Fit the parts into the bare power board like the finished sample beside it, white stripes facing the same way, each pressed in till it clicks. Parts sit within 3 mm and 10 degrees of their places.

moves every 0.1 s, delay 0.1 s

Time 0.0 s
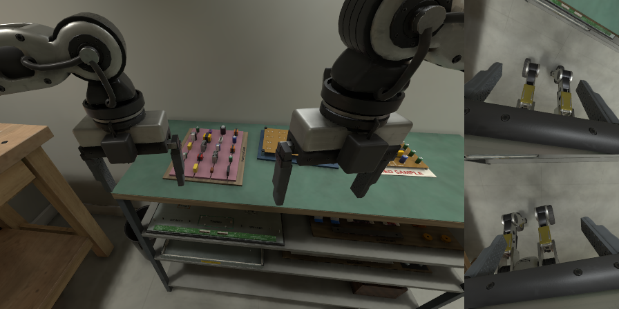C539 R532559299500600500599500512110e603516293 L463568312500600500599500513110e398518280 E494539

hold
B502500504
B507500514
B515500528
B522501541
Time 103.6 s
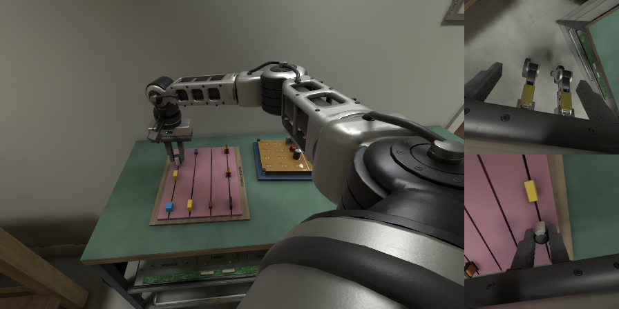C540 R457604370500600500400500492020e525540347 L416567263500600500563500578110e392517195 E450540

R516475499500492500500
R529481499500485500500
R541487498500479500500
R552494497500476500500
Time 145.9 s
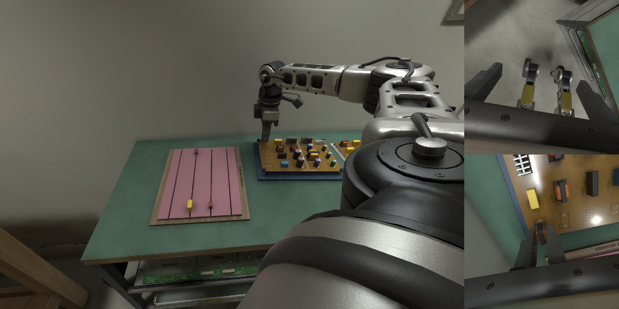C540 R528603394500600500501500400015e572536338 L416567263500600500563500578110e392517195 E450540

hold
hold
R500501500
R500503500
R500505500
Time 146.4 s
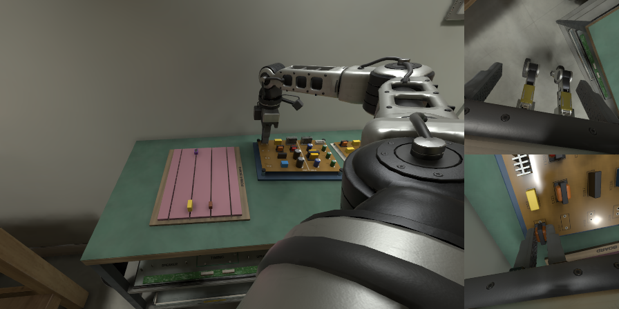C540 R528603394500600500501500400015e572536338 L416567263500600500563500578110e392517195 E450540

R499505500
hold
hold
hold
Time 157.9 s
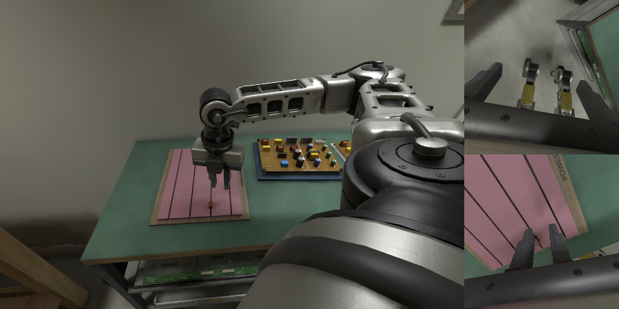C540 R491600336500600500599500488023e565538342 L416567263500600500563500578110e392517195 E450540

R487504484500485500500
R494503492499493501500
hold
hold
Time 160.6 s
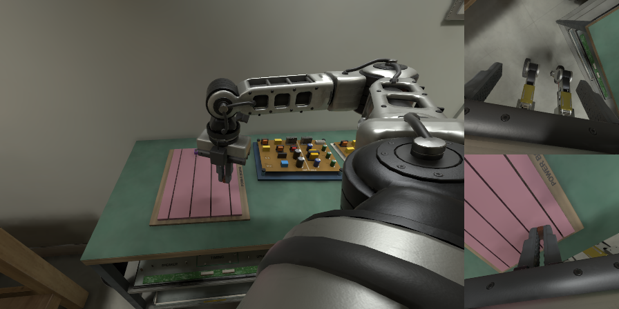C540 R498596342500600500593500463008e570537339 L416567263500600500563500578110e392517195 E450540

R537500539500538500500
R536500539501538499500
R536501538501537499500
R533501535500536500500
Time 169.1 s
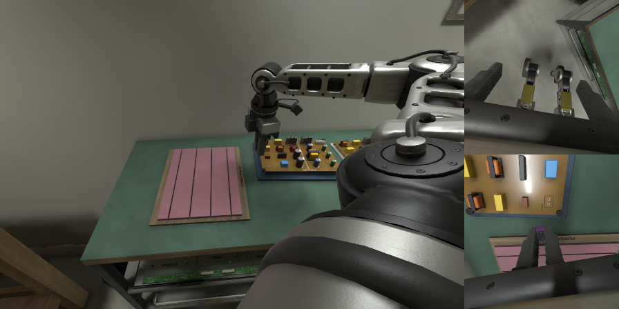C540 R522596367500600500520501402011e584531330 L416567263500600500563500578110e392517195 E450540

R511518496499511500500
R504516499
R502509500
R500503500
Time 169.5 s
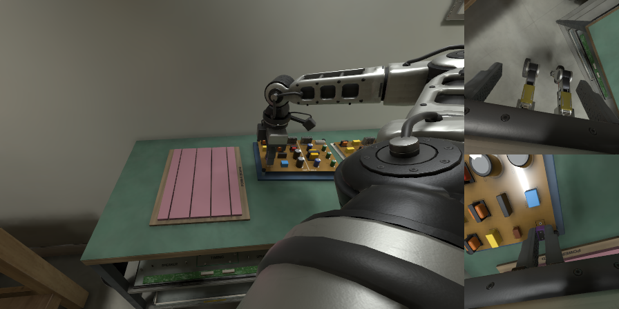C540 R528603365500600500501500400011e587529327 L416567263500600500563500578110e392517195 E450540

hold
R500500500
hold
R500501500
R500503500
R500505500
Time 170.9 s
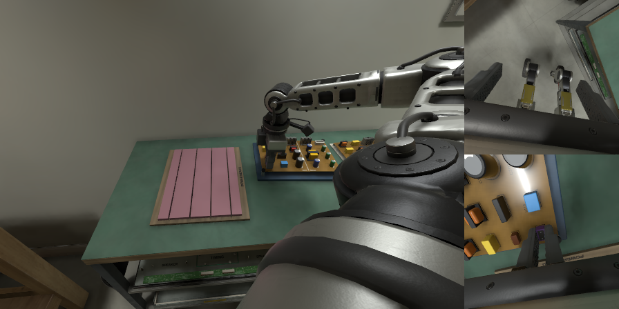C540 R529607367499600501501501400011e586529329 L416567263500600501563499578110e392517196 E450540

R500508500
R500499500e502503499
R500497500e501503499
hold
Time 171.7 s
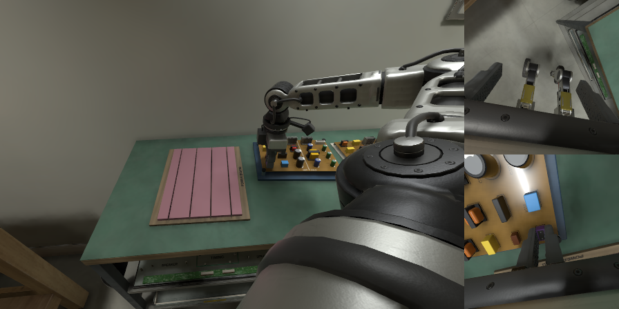C540 R529606365500600500501500400013e586530327 L416567263500600500563500578110e392517195 E450540

R500497499
R500489500
R499478500500500499523
R495467498
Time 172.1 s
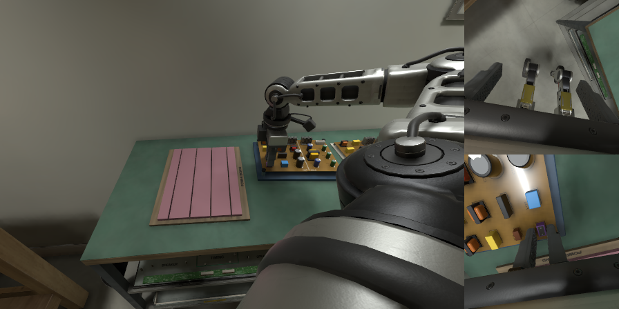C540 R528602365500600500501500400019e587529327 L416567263500600500563500578110e392517195 E450540

R490460497500500500525
R479459494
R467462490
R460471488
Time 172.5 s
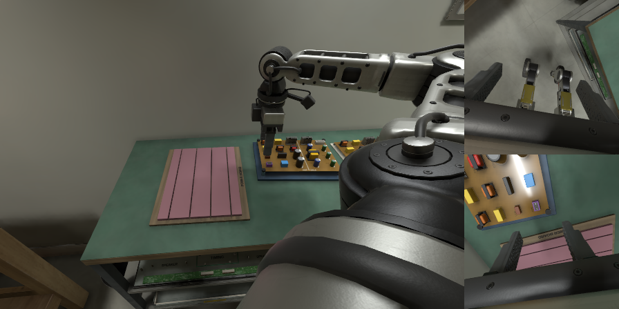C540 R522585363500600500501500400059e586530328 L416567263500600500563500578110e392517195 E450540

R459480488
R467488491
R479494494
R490499497
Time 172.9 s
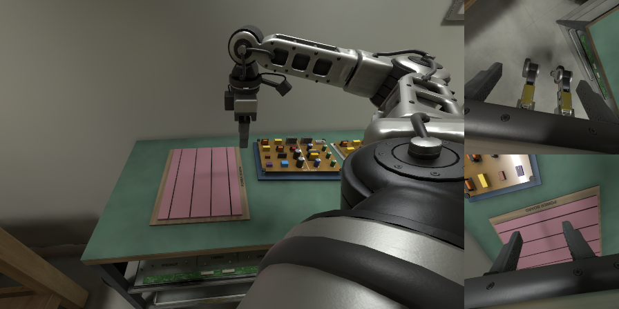C540 R506577359500600500501500400059e575534337 L416567263500600500563500578110e392517195 E450540

hold
hold
hold
R500500500
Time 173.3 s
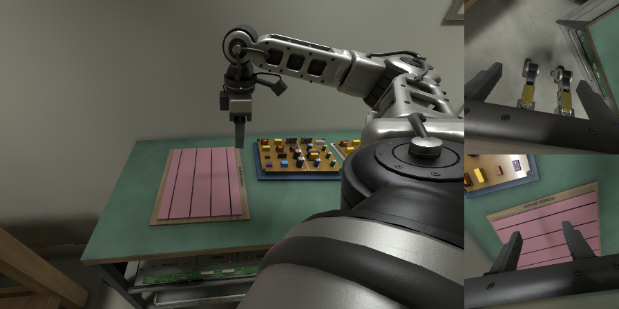C540 R505577358500600500501500400059e573534338 L416567263500600500563500578110e392517195 E450540

hold
hold
hold
hold
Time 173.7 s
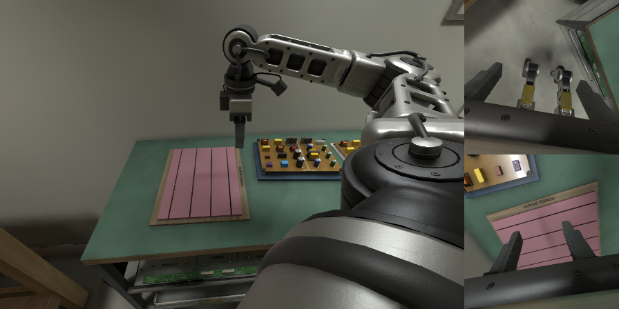C540 R505577358500600500501500400059e573534338 L416567263500600500563500578110e392517195 E450540

hold
hold
hold
hold
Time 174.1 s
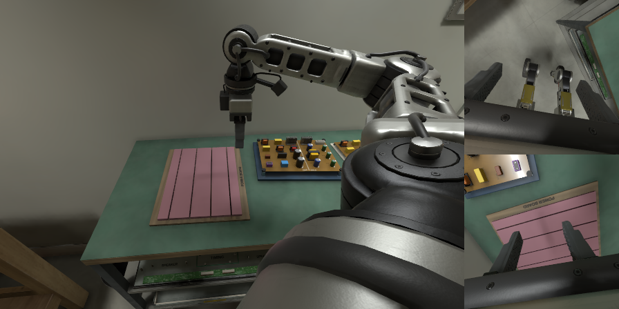C540 R505577358500600500501500400059e573534338 L416567263500600500563500578110e392517195 E450540

done
